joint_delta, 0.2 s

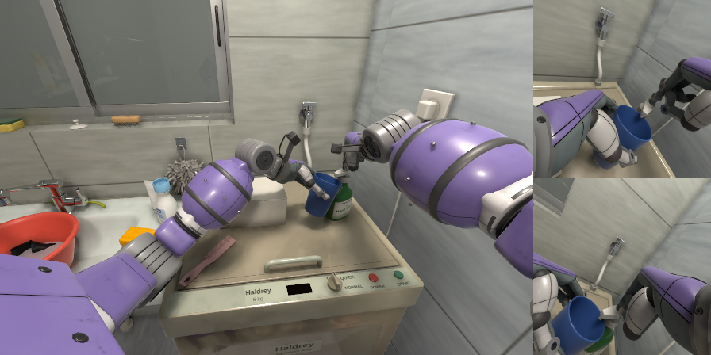R joints 117 -14 -85 37 -120 39 -147, 702 216 1078, 32 22 -92, 80 46 38, 0, tips 21 45 81, 17 51 125, 6 44 74, -10 40 66. L joints 64 39 -12 92 52 -67 66, 649 249 1021, 31 -73 -61, -85 -50 17, 62, tips 16 -6 124, 21 -83 125, 4 -82 125, -13 -81 122. Torso joints 431. Camera 156 55 1340, 69 54 -48, 61 -79 0

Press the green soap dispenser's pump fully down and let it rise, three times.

R494488500476511501480500t500500500i501495498m500500500r500500500 L504499499496501499498485t500488499i500506499m500504499r500503500
